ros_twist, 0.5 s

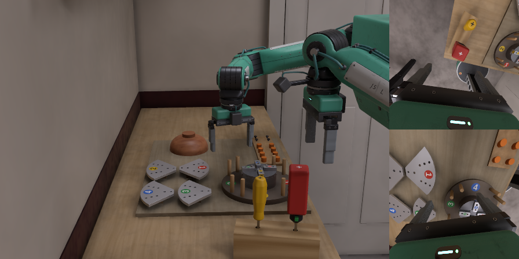R 557 -11 126, 0 0 -100, -97 -24 0, 110. L 430 417 277, 0 0 -100, 0 -100 0, 110. Base. Camera 743 1322 635, -5 -95 -32, -100 6 -2

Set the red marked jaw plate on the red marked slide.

right_twist: {linear: {x: 0.188, y: -0.101, z: -0.073}, angular: {x: 0.01, y: -0.02, z: 0.83}}
right_gripper: {position: 0.110}
left_twist: {linear: {x: 0.000, y: 0.000, z: 0.000}, angular: {x: 0.00, y: 0.00, z: 0.00}}
left_gripper: {position: 0.110}
cmd_vel: {linear: {x: 0.000, y: 0.000}, angular: {z: 0.000}}
